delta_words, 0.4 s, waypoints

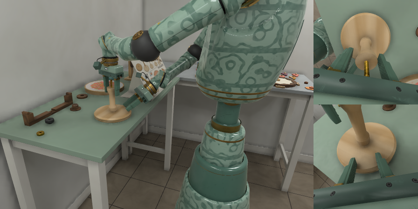R -128 399 939, -77 57 -29, -35 0 94, 44. L -192 318 916, 0 100 2, -78 -1 62, 57. Base. Camera 434, 1 38 92, 100 -2 0

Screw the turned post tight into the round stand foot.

R right 1 down 4 away 1 tipright 1 L left 1 ccw 48
